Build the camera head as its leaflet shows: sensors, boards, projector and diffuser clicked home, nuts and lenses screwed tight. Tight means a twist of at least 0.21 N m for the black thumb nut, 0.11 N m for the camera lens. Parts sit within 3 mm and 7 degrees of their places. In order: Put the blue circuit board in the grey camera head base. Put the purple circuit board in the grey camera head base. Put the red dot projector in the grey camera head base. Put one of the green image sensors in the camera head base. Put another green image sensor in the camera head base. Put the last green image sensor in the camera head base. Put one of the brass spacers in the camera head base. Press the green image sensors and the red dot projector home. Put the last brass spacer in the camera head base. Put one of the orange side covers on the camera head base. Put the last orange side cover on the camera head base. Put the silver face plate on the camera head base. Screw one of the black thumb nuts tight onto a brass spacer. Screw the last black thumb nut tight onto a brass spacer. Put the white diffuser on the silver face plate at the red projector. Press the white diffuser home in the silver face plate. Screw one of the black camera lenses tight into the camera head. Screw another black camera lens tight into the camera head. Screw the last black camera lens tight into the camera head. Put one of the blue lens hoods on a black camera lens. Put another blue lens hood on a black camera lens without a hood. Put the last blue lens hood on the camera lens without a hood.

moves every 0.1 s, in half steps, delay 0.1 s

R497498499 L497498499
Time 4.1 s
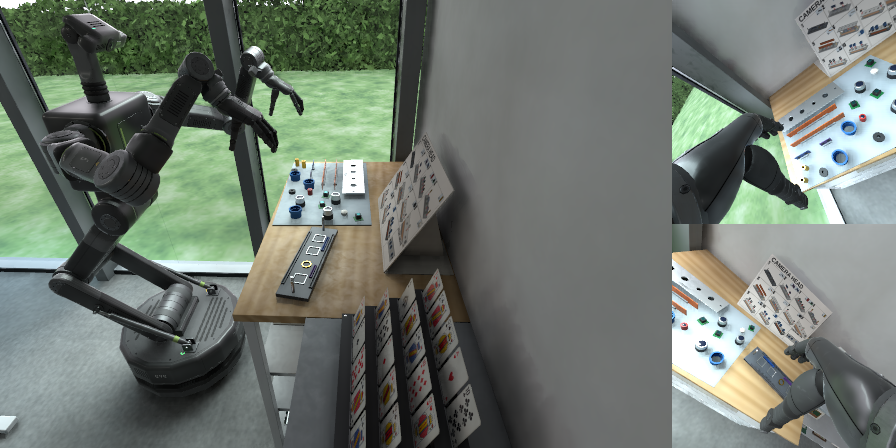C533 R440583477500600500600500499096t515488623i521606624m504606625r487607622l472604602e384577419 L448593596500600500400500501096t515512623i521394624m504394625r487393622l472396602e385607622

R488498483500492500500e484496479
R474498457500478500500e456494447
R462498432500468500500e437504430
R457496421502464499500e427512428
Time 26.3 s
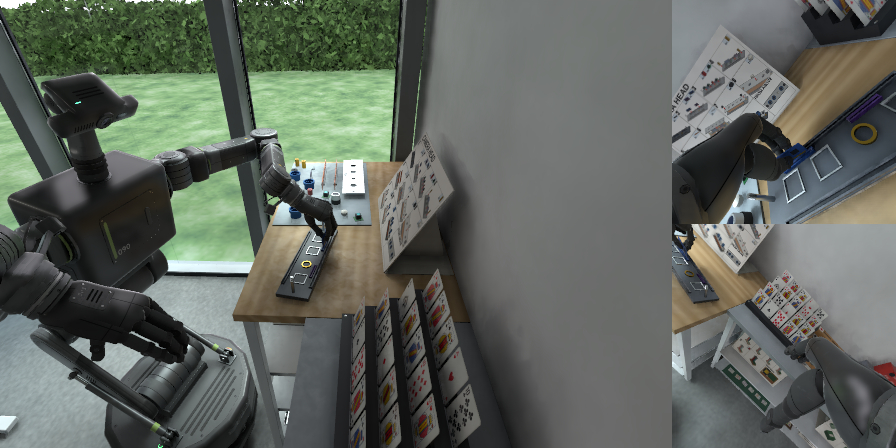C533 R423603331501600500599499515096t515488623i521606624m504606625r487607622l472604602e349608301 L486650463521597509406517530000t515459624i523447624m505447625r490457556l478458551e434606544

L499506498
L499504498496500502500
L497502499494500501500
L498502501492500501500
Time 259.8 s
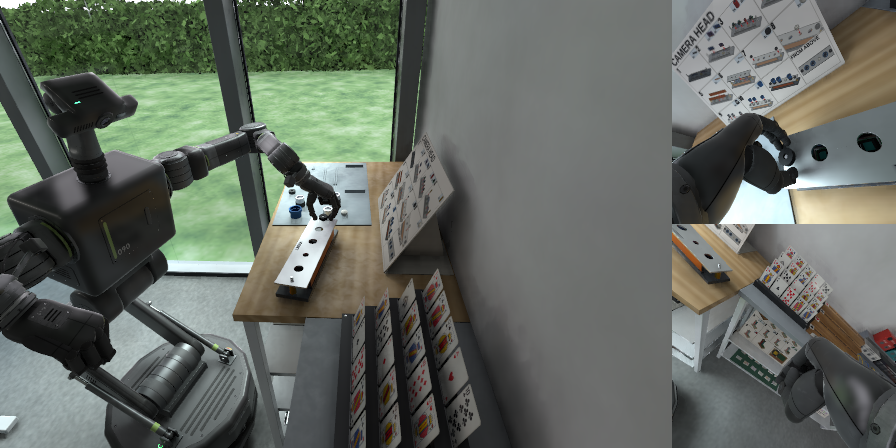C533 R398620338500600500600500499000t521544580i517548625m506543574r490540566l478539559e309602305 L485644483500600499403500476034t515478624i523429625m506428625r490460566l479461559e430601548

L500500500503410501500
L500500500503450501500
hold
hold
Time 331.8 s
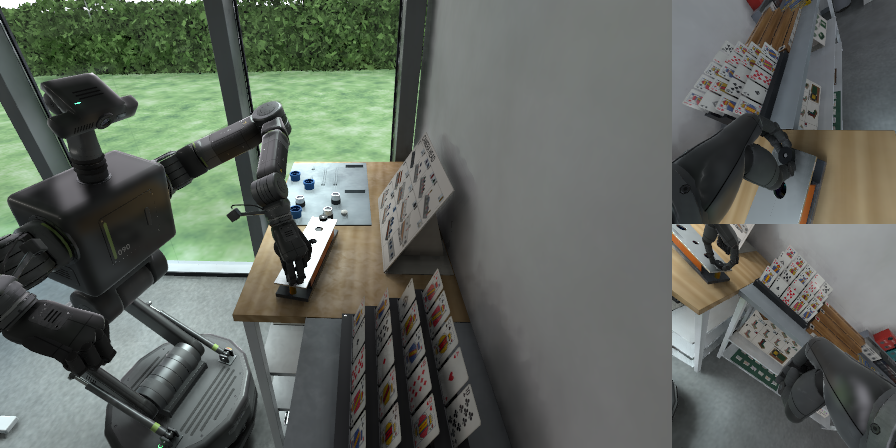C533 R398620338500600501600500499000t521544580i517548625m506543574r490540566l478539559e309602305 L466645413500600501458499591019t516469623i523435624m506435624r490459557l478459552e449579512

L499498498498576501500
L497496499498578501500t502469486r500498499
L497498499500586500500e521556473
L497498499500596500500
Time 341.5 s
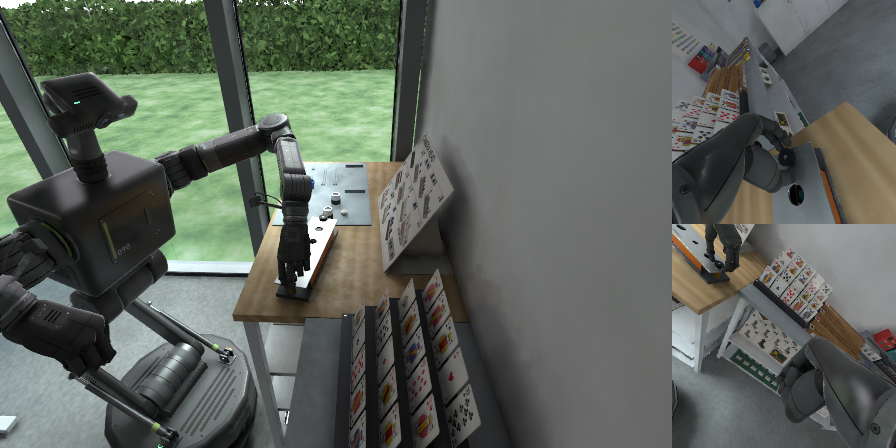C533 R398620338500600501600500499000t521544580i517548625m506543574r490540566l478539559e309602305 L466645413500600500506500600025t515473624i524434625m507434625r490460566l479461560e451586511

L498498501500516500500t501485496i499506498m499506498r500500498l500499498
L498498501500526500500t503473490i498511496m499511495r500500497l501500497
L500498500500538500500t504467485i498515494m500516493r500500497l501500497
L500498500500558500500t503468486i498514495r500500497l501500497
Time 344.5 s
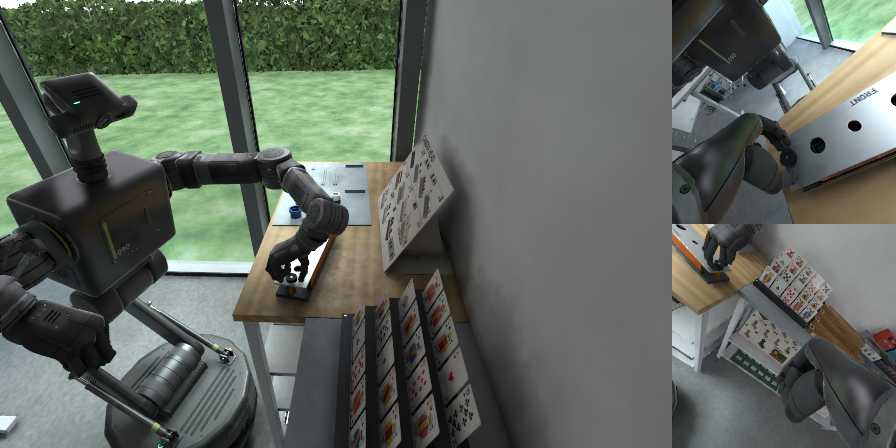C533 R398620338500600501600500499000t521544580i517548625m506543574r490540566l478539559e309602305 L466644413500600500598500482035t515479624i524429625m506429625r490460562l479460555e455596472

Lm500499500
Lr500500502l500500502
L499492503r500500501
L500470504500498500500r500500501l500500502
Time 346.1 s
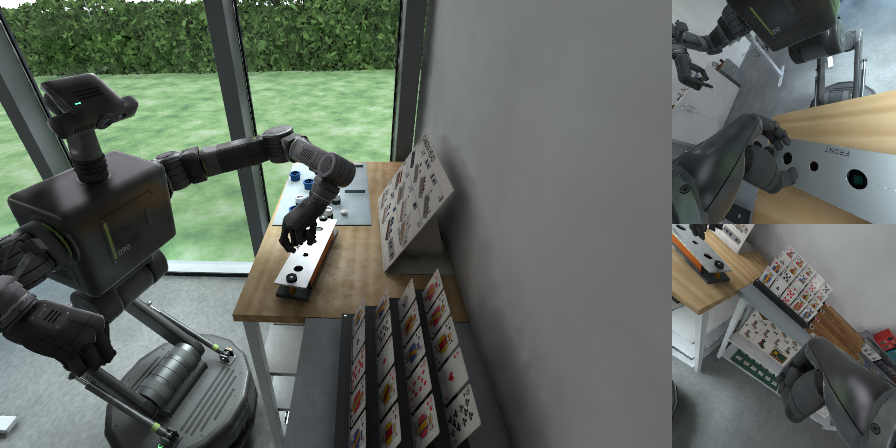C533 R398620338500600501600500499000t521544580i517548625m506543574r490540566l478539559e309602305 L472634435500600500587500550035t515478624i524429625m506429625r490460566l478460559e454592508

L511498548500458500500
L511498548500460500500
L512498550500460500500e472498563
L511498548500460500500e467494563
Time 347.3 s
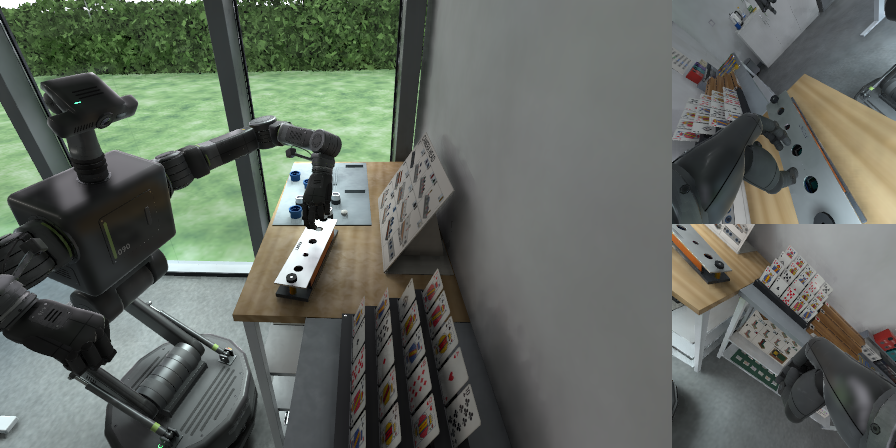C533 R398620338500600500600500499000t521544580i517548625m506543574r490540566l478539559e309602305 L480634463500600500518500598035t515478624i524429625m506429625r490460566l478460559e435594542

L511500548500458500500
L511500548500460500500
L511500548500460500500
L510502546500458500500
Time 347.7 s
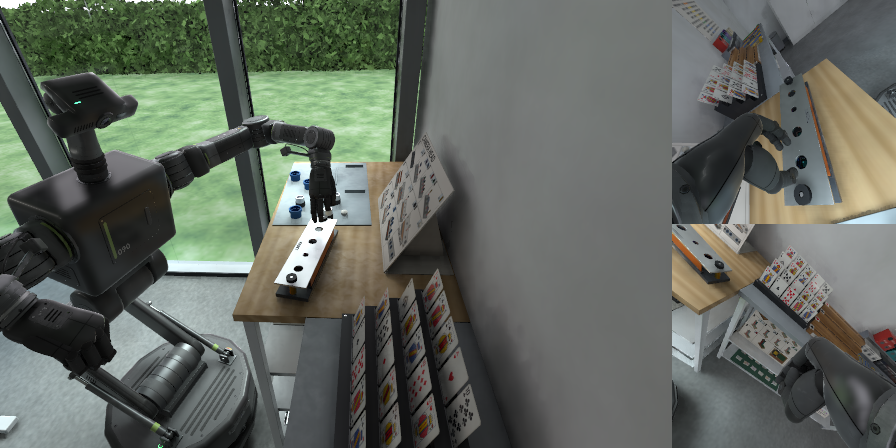C533 R398620338500600500600500499000t521544580i517548625m506543574r490540566l478539559e309602305 L482635473499600500489500599035t515478624i524429625m506429625r490460566l478460559e427596550

L510504546500458500500
L509510544500460500500
L509514540500466500500
L506512523502478499500
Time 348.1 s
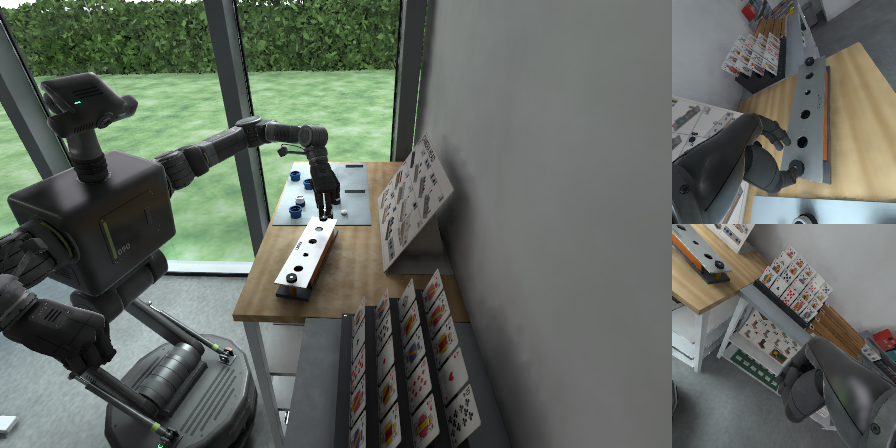C533 R398620338500600500600500499000t521544580i517548625m506543574r490540566l478539559e309602305 L484637482499600500463500593035t515478624i524429625m506429625r490460566l478460559e420598555

L502504510
hold
hold
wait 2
L499500498
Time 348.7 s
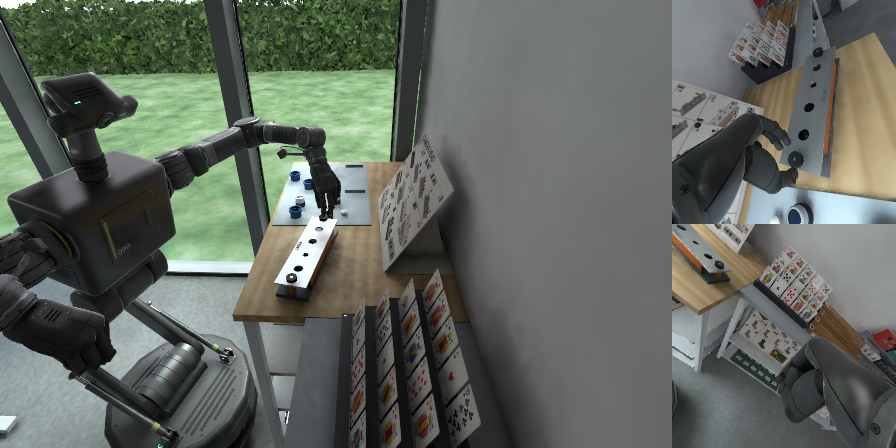C533 R398620338500600500600500499000t521544580i517548625m506543574r490540566l478539559e309602305 L485637483500600500459500591035t515478624i524429625m506429625r490460566l478460559e419599556

hold
hold
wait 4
L499514498500514500500e505494498
L499530498500526500500
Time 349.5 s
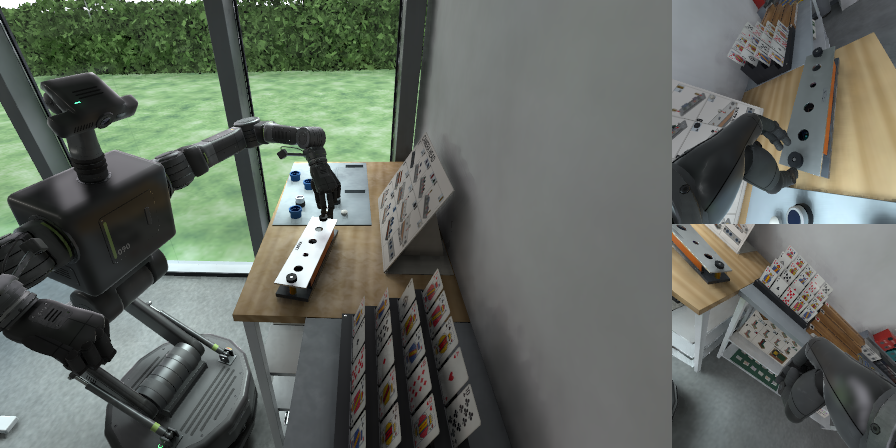C533 R398620338500600500600500499000t521544580i517548625m506543574r490540566l478539559e309602305 L485638483500600500460500592035t515478624i524429625m506429625r490460566l478460559e420598555

L501534497498530501500
L500530500498526501500
L500514500499516498500
hold
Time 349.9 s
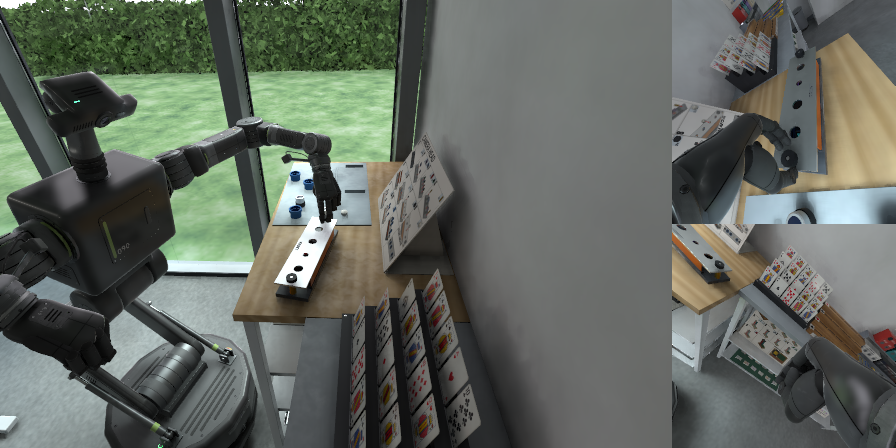C533 R398620338500600500600500499000t521544580i517548625m506543574r490540566l478539559e309602305 L485644482500600500478500597035t515478624i524429625m506429625r490460566l478460559e422599554

hold
hold
hold
L500500500501502502500t500495500i500506500m500505500
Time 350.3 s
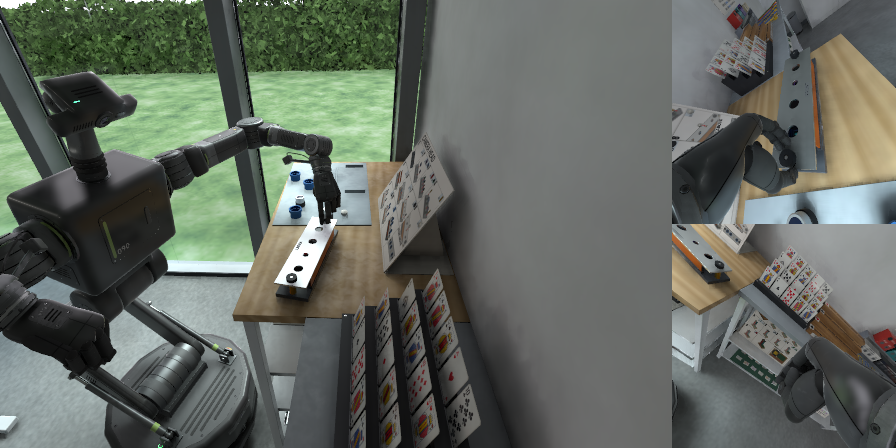C533 R398620338500600500600500499000t521544580i517548625m506543574r490540566l478539559e309602305 L485644482500600500479500598035t515478624i524429625m506429625r490460566l478460559e422599554

L500500500501504502500t500489500i500511500m500510500
L500498500500506500500t500496500i500503500m500502500
L498498501500510500500t501486496i499505498m500505498r500500498l501500499
L499498498500522500500t503474490i498510495m500509495r500500497l501500497
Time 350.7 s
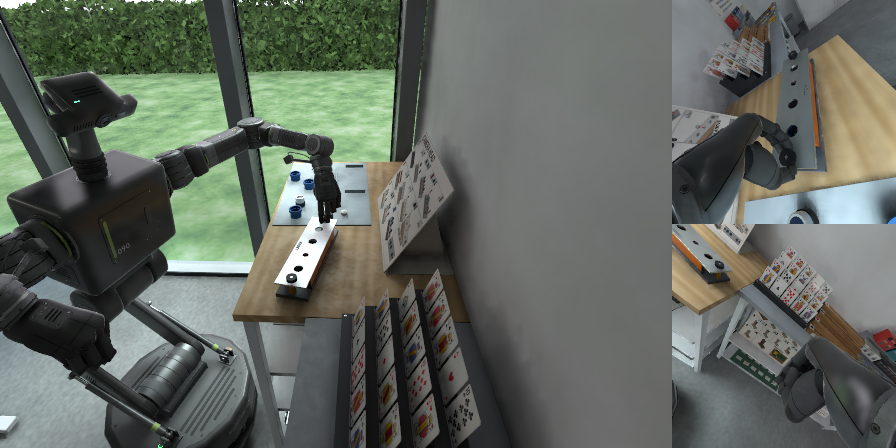C533 R398620338500600500600500499000t521544580i517548625m506543574r490540566l478539559e309602305 L485644483500600500483500599022t515472624i524436625m506435625r490460566l478460559e423599553

L499498498500534500500t504467486i498515494m500514494r500500497
L499496498500548500500t503469487r500500497l501500498
L498496496500558500500t502468486i498516494m499514494r500500497l500499498
L498496496500564500500t500468486r500500497l500500498e541490464
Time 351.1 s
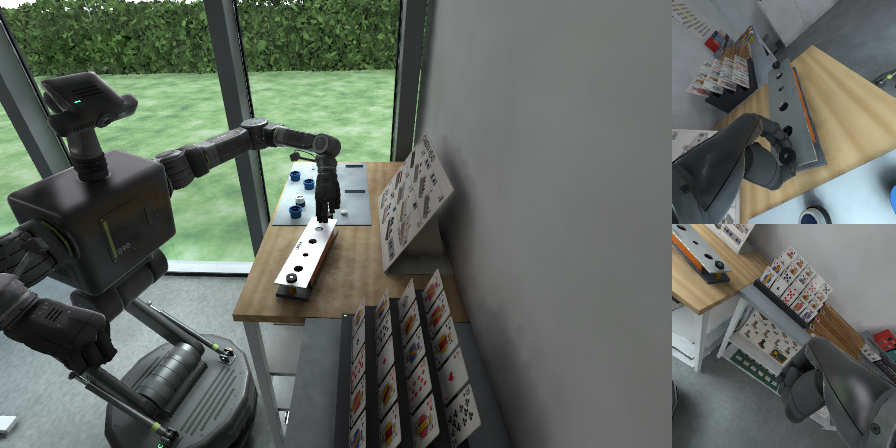C533 R398620338500600500600500499000t521544580i517548625m506543574r490540566l478539559e309602305 L485645483500600500513500599018t520470623i524436624m506438623r490460562l479460555e428598549

L497496497500560500500t497468486m500512495r500500497l500500498
L497496497500540500500t494468486i497517494m501510496r500499497l500499498
hold
Lt492469486i497515495r500499498l500499498
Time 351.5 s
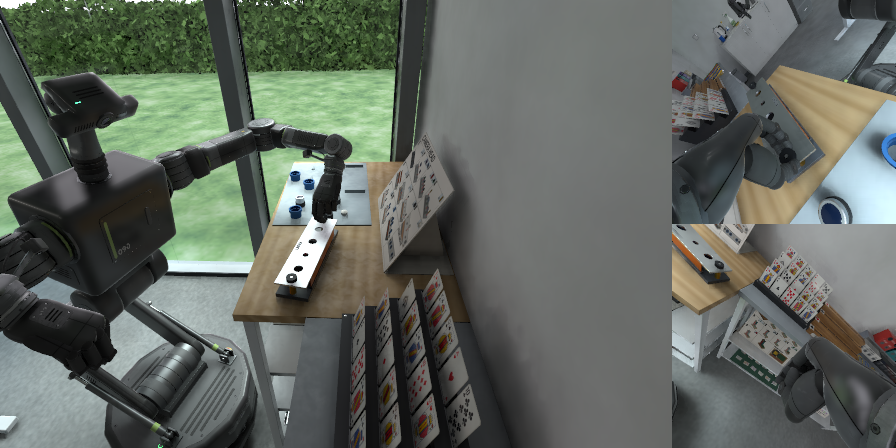C533 R398620338500600500600500499000t521544580i517548625m506543574r490540566l478539559e309602305 L485645483500600500539500592017t523469623i523437624m506438624r490459558l478459553e433597544

L497496499500502500500t491470487i498515495r500499498
hold
Lt495485495i499507498m500505498r500499500
Lt501500500i500499500m500501500r500501501l500500501
Lt500501500i500499500m500499500
Lt499501500i500499500m500498500
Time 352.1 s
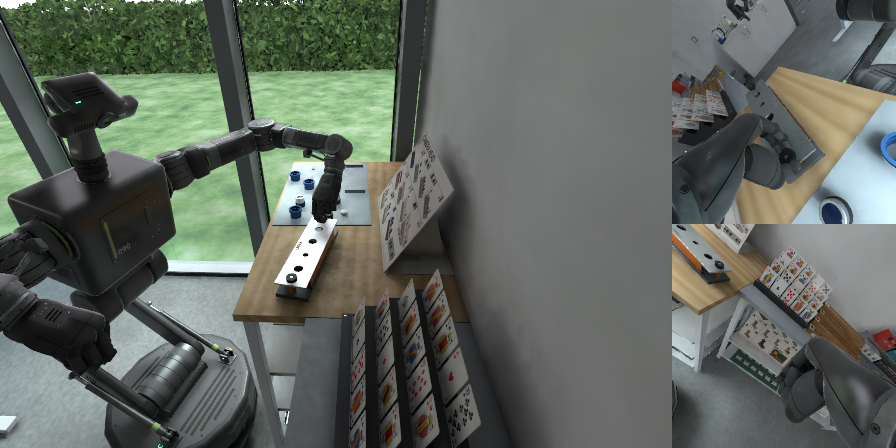C533 R398620338500600500600500499000t521544580i517548625m506543574r490540566l478539559e309602305 L485644482500600500540500592020t524471624i523436625m505438624r491459557l478459552e434597544

Lt499501500i500498500m500497500
L500498500t499501500i500497500m500497500
Lt495505500i500495500m500495500r500500503l500500502
Lt492506500m501495501r500501504l500500503
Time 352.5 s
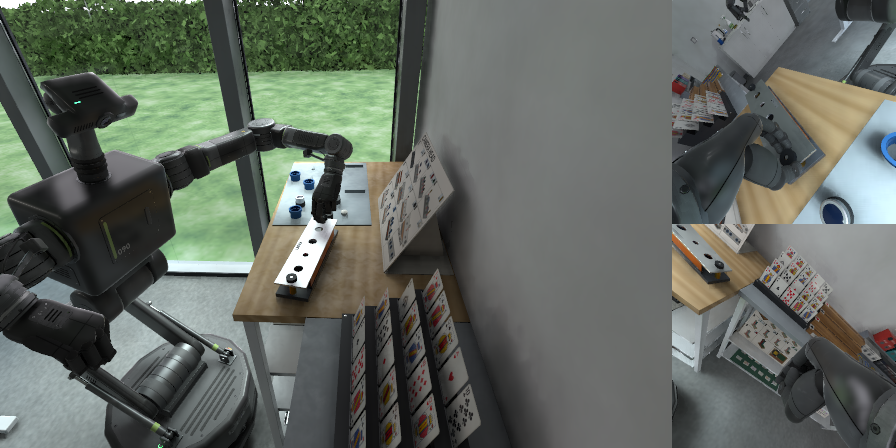C533 R398620338500600500600500499000t521544580i517548625m506543574r490540566l478539559e309602305 L485644482500600500540500592026t523474624i523432625m505433624r491460558l478459553e434597544

Lt491505500m501496501l501502505
Lt495502501i501498501r499499504l500501503
Lt499500500r499499504
Lt500499500m500499500l500500502
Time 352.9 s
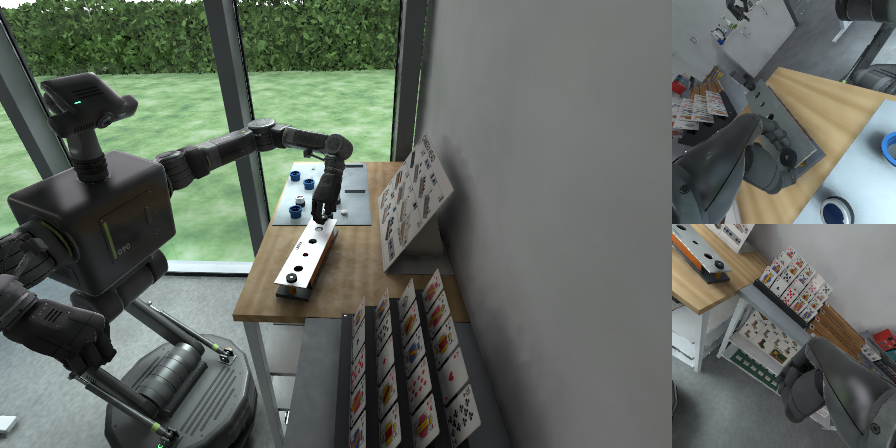C533 R398620338500600500600500499000t521544580i517548625m506543574r490540566l478539559e309602305 L485644482500600500540500592035t515479624i524429626m506429625r490460564l478460557e434597544

Lr500500502
hold
L498484501
L499464503l501501501
L509452516500494500500
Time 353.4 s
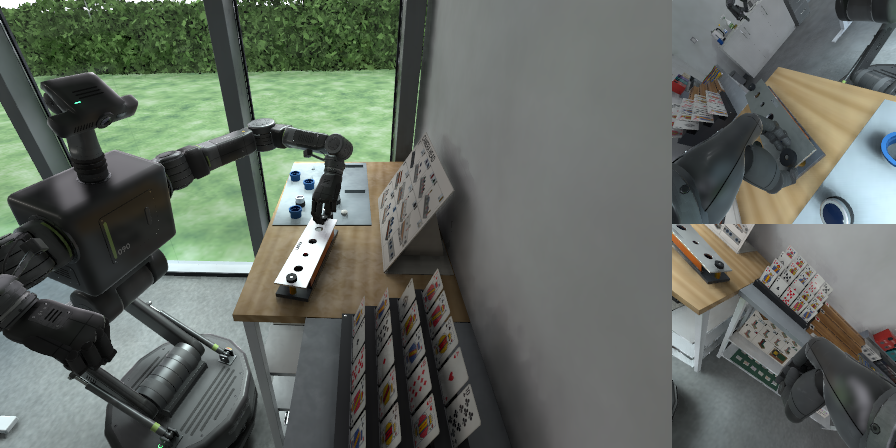C533 R398620338500600500600500499000t521544580i517548625m506543574r490540566l478539559e309602305 L485643482500600500540500592034t515478624i524429626m506429625r490460566l478460559e434596544

L524456538500486500500
L539470561500478500500
L548486577500472500500e494494507
Re500500500 L552506580500470500500e497496503
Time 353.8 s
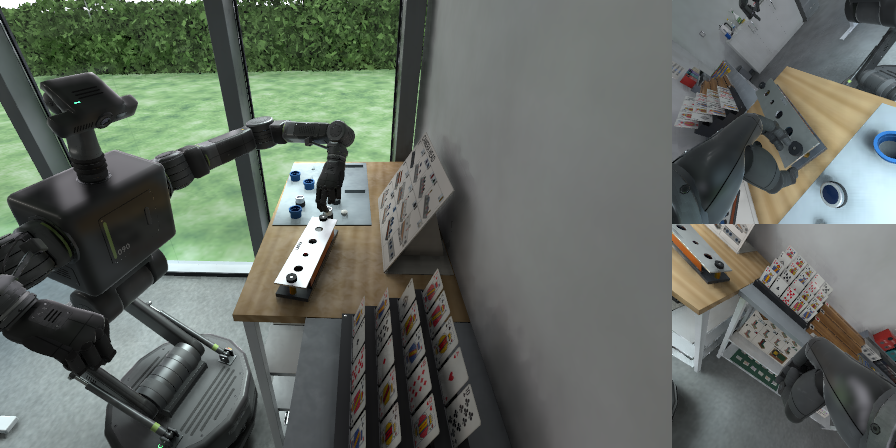C533 R398620338500600500600500499000t521544580i517548625m506543574r490540566l478539559e309603305 L491635491500600500530500595034t515478624i524429626m506429625r490460566l479461560e433595545

L553524577500472500500
L544536568502476499500
L534542555502480499500
L522530534502486499500
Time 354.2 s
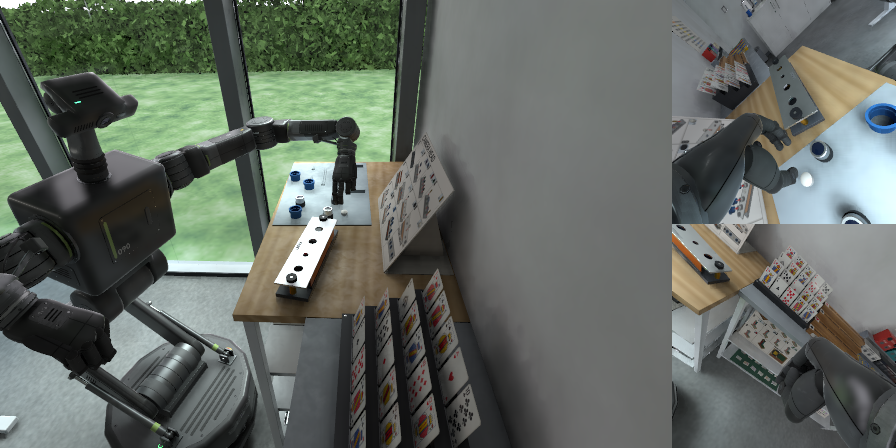C533 R398620338500600500600500499000t521544580i517548625m506543574r490540566l478539559e309602305 L501641506499600500512500599034t515478624i524429626m506429625r490460566l479461560e433597544

L509514516
hold
hold
hold
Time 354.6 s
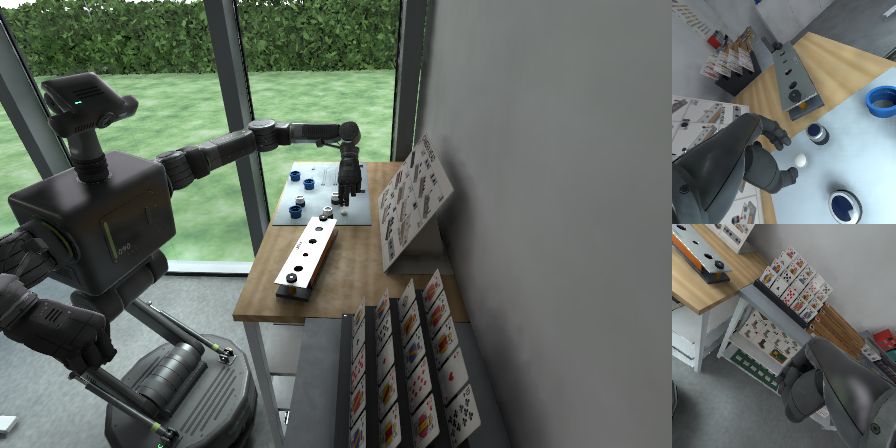C533 R398620338500600500600500499000t521544580i517548625m506543574r490540566l478539559e309602305 L503644509499600500507500600034t515478624i524429626m506429625r490460566l479461560e433598544

hold
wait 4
L497518497
L496536495
L497542497
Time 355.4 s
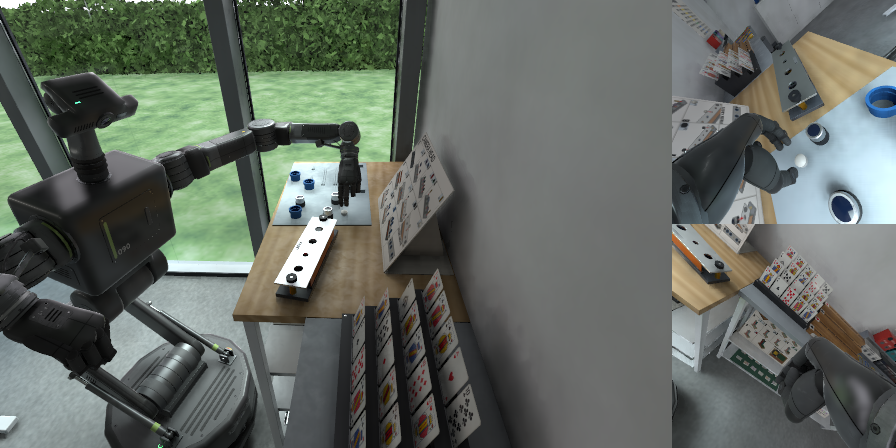C533 R398620338500600500600500499000t521544580i517548625m506543574r490540566l478539559e309602305 L503646509500600500507500600034t515478624i524429626m506429625r490460566l479461560e433599545

L497536499
L498530501
L498524501
hold
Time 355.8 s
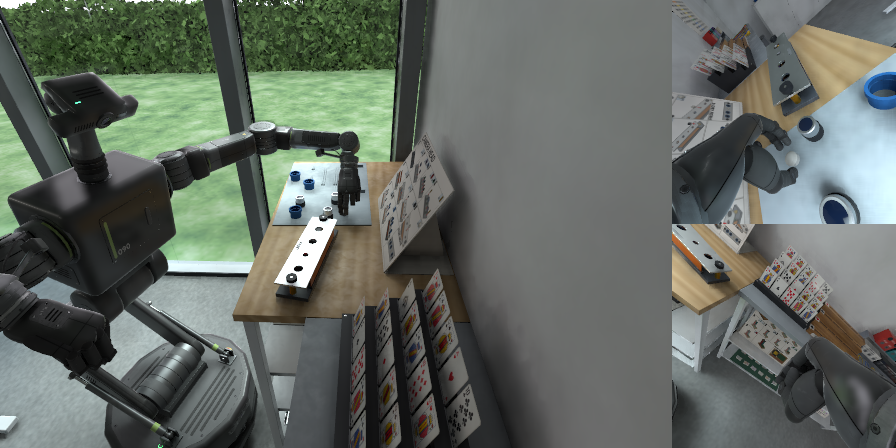C533 R398620338500600500600500499000t521544580i517548625m506543574r490540566l478539559e309602305 L502654508499600500507500600034t515478624i524429626m506429625r490460566l479461560e433601545

hold
L499498498
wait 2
Lt500495500i500506499m500504500
L498498501
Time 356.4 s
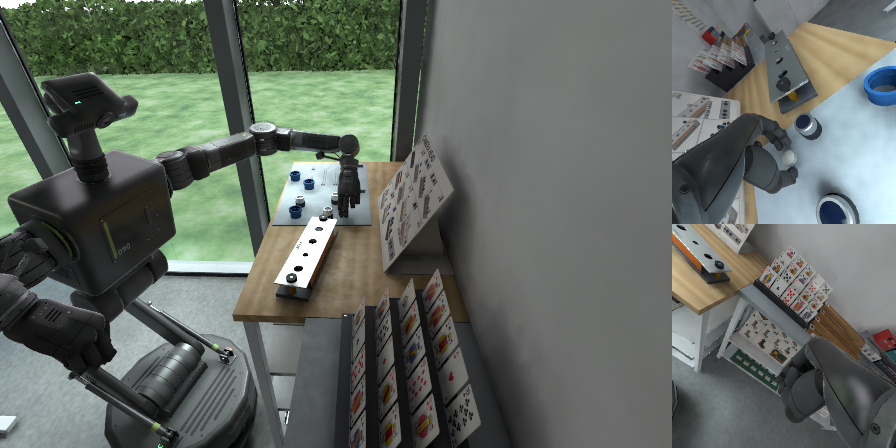C533 R398620338500600500600500499000t521544580i517548625m506543574r490540566l478539559e309602305 L502655508500600500507500600034t515478624i524429626m506429625r490460566l479461560e433601545

Li500505500m500504500
Lt500496500i500504500m500504500
Li500504500m500504500
Lt500496500i500505500m500504500
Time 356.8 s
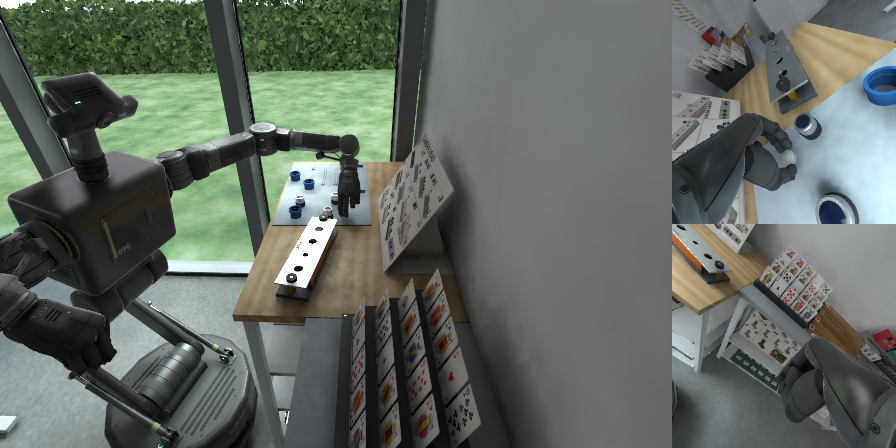C533 R398620338500600500600500499000t521544580i517548625m506543574r490540566l478539559e309602305 L502655508500600500507500600022t515472624i524436625m506435625r490460566l479461560e433601545

Lt500499500i500502500m500504500
Lt500501500i499499500m500505500
Lt500492498i499503499m500502499l500500499
L500494500t501483495i499507498m500505497r500500497l500500497
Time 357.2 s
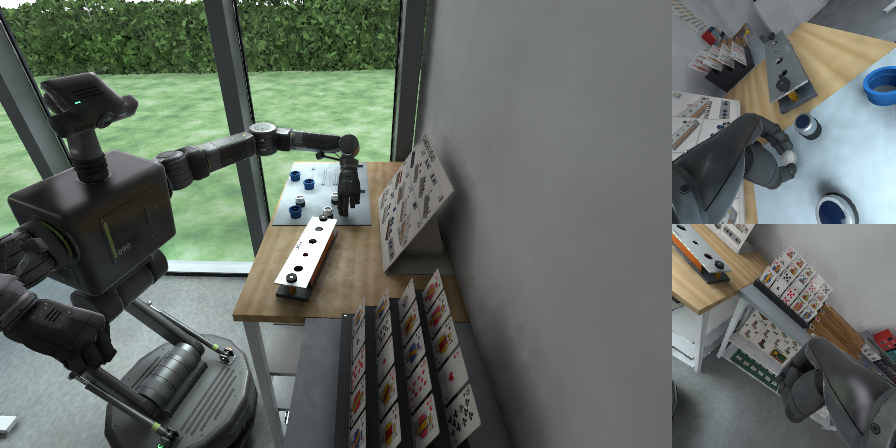C533 R398620338500600500600500499000t521544580i517548625m506543574r490540566l478539559e309602305 L502655508500600500507500600020t515473625i524437625m506438626r490460566l479461560e433601545

L500484500t501486497i499506499m500503498l501500497
L499464498t501487496i499507498m499506497r500500497
L497448499t501487496i499508497r500500497l501499497e498478501
L497436499
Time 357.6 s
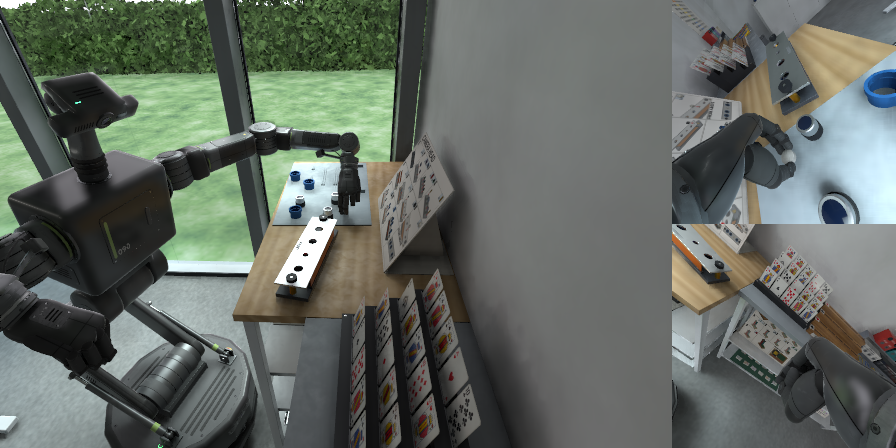C533 R398620338500600500600500499000t521544580i517548625m506543574r490540566l478539559e309602305 L502651508500600500507500600017t515469624i524438625m506437625r490460563l479461556e433599545

L497444499t502487496m500506498r500500497l500500498
Li498507498r500499497l500500498
L500492500
L500498500
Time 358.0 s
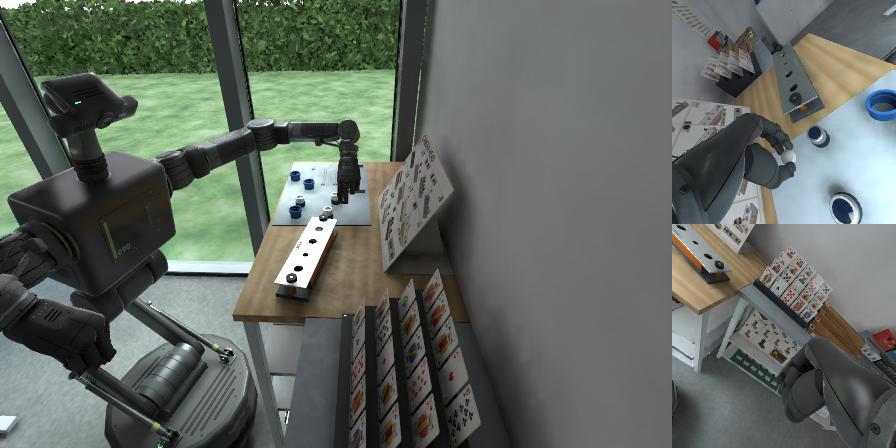C533 R398620338500600500600500499000t521544580i517548625m506543574r490540566l478539559e309602305 L502642508500600500507500600017t515469624i524438625m506438625r490459559l479460553e433597545

Lr500499498l500499498
L496494495
L489478476499490498500
L478462453499480498500r499499499l500499499
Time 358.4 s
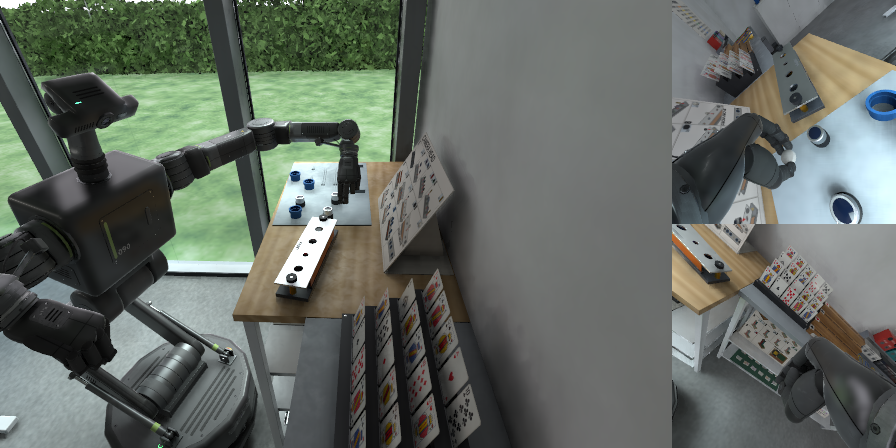C533 R398620338500600500600500499000t521544580i517548625m506543574r490540566l478539559e309602305 L502642508500600500507500600017t515469624i524438625m506437625r490458557l478459551e432597545

L469452428499468498500
L463454414499462498500
L459464405497460499500
L459474405497460499500t501486496i499509497r500499500e480490518
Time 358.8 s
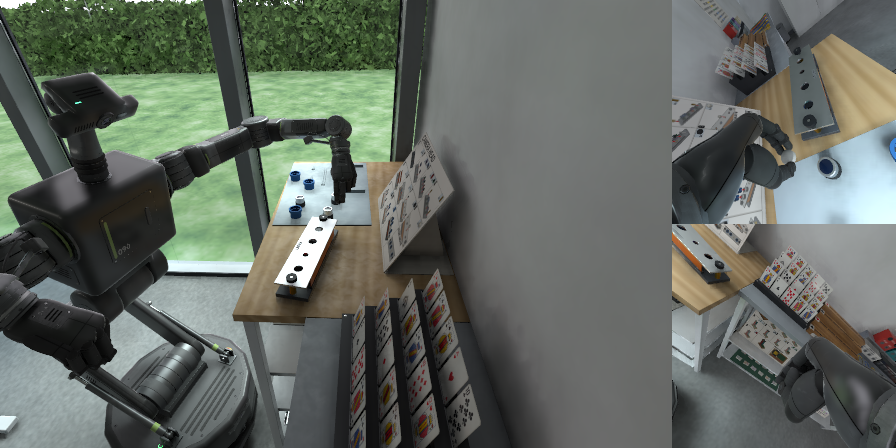C533 R398620338500600500600500499000t521544580i517548625m506543574r490540566l478539559e309602305 L496634493501600500485500599017t515469624i524438625m506437625r490458556l478458551e426596551

L459486405497458499500t501484495i499510497m500507497
L461492404499458498500t502482494i498511496m500508496
L461502404499458498500t502481493m500509496
L461506404497458499500t502481494
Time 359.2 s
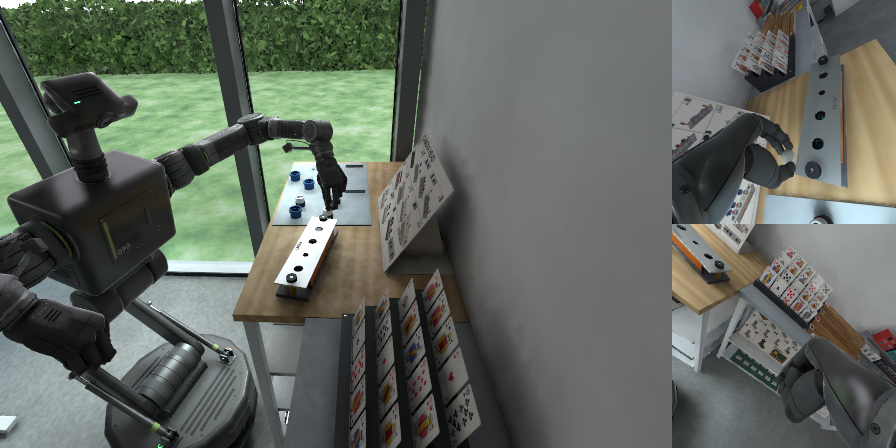C533 R398620338500600500600500499000t521544580i517548625m506543574r490540566l478539559e309602305 L488631474502600500458501591016t515469624i524439625m506438624r490457556l478458550e426594551

L459514405497458499500e525480473
L458518403497458499500e536474464
L459520405499458498500e547466448
L460524406500458500500
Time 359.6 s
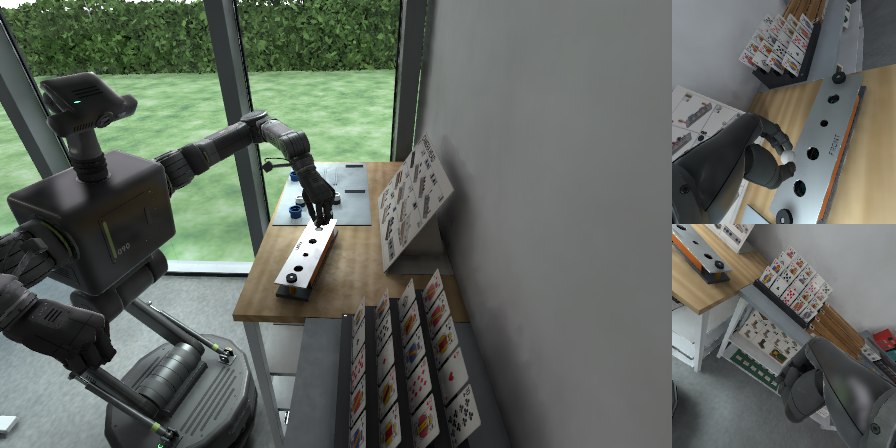C533 R398620338500600500600500499000t521544580i517548625m506543574r490540566l478539559e309602305 L480635455503600500434502575016t515469624i523439625m506438624r490457556l478458550e433589544

L467526418499464498500
L475532435497470499500
L485522463497482499500
L492508486
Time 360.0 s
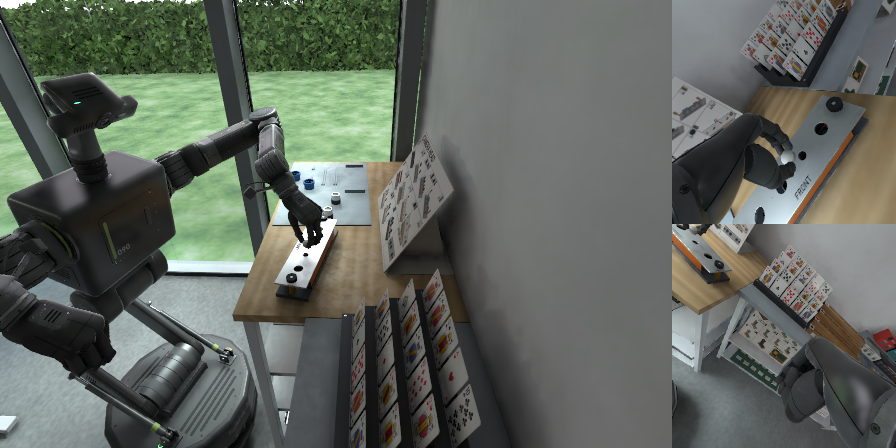C533 R398620338500600500600500499000t521544580i517548625m506543574r490540566l478539559e309602305 L473641439504600501418502558016t515469624i523439625m506438624r490457556l478458550e441586532

L498498501500498500500t502487496i499507498m500505498
L499498503
hold
hold
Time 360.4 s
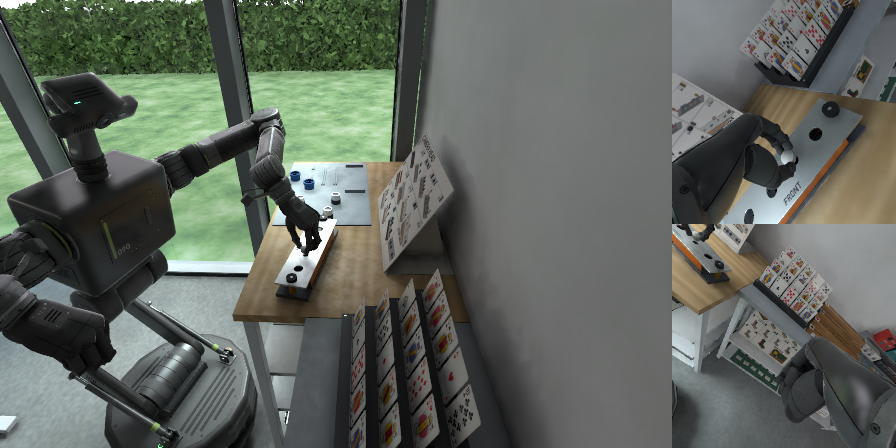C533 R398620338500600500600500499000t521544580i517548625m506543574r490540566l478539559e309602305 L473641439504600501417503556017t515469624i524438625m506438624r490457556l478458550e442586531

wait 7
L499498503
hold
L499498503
hold
hold
hold
hold
hold
L501504502
L501508502
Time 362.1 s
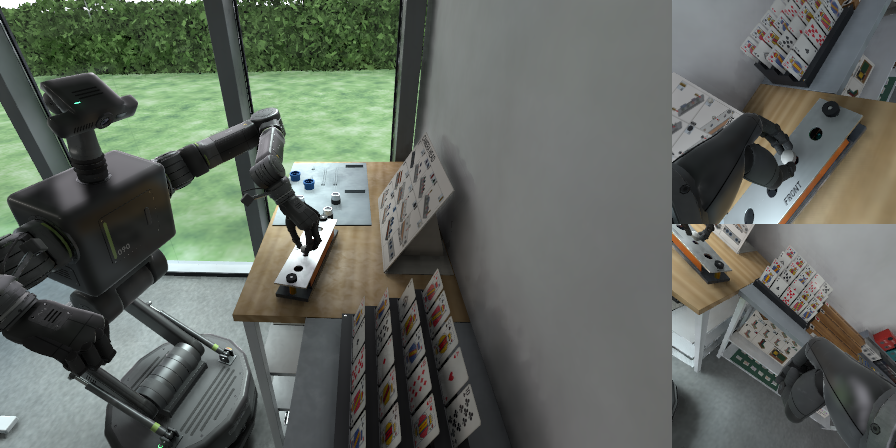C533 R398620338500600500600500499000t521544580i517548625m506543574r490540566l478539559e309602305 L473641439504600501417503556017t515469624i524438625m506438624r490457556l478458550e442586531

L501510502
L501508502
L501506502
L498506501
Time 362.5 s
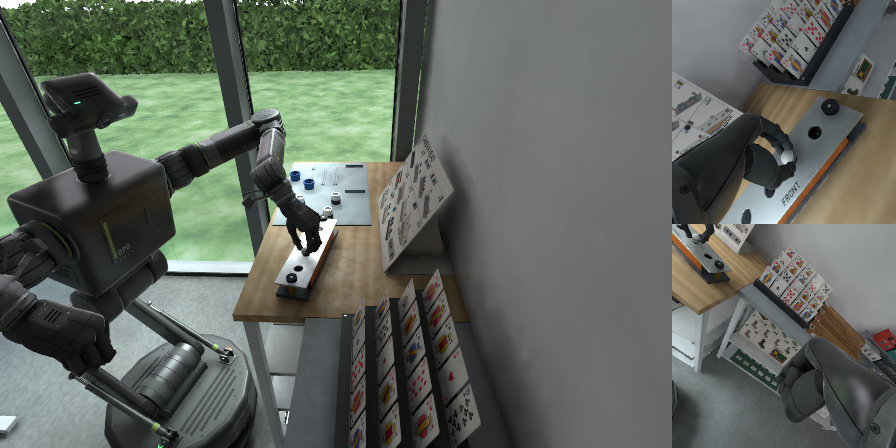C533 R398620338500600500600500499000t521544580i517548625m506543574r490540566l478539559e309602305 L473643439504600501417502556017t515469624i524438625m506438624r490457556l478458550e442587531

L498506501
L498506501
Lt502485496i498510497m500506498
Lt502483495m500507498
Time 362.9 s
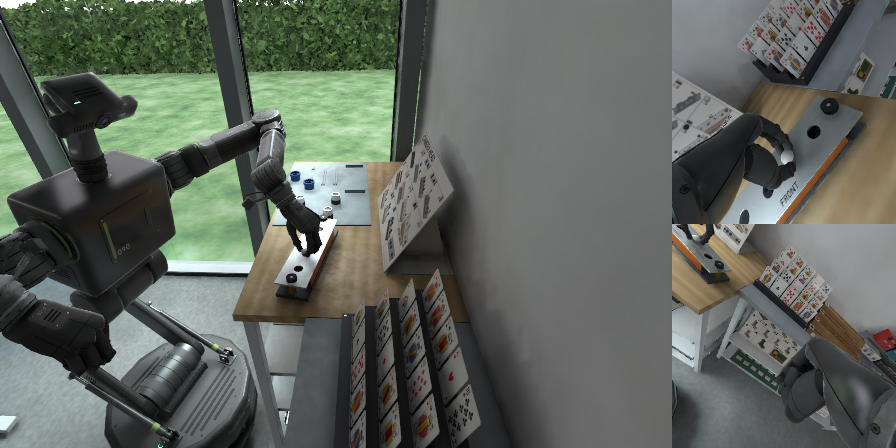C533 R397620338500600500600500499000t521544580i517548625m506543574r490540566l478539559e309602305 L473644439504600501417503556016t515470624i524439625m506438624r490457556l478458550e442587531

Lt502480493i498511496
hold
hold
L500504504m499507497
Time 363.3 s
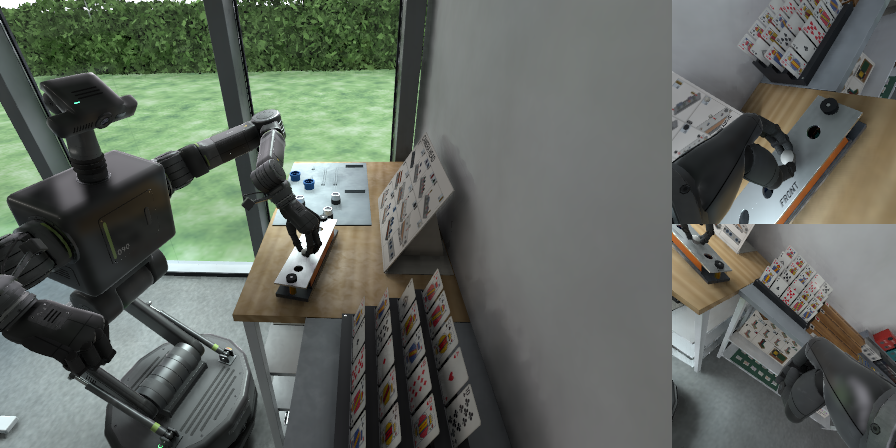C533 R397620338500600500600500499000t521544580i517548625m506543574r490540566l478539559e309602305 L473644439504600501418503556016t515469624i524439625m507438624r490457556l478458550e442587531

L501502506
hold
hold
hold
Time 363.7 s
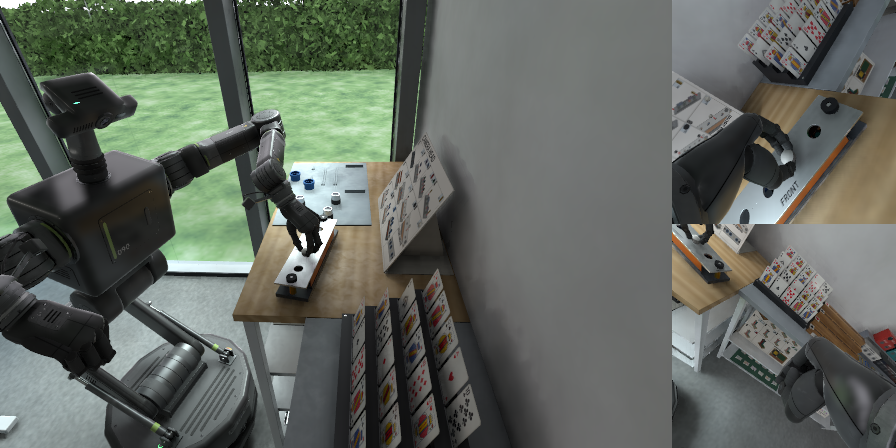C533 R397620338500600501600500499000t521544580i517548625m506543574r490540566l478539559e309602305 L473644439504600501418503557016t515469624i524439625m506438624r490457556l478458550e442587532

hold
L501502506
L498502505
hold
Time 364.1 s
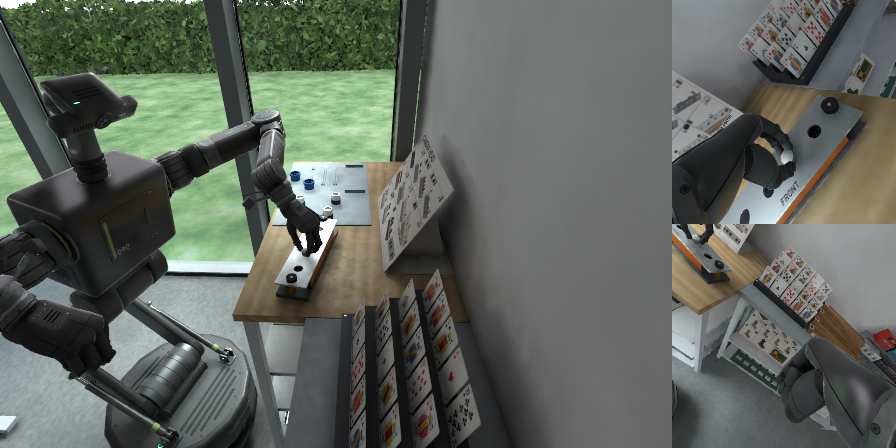C533 R397620338500600501600500499000t521544580i517548625m506543574r490540566l478539559e309602305 L473644439504600500418503557016t515469624i524438625m506438624r490457556l478458550e442587532

L497502503
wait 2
Lt502482494i498512496m500508497
hold
L499502503
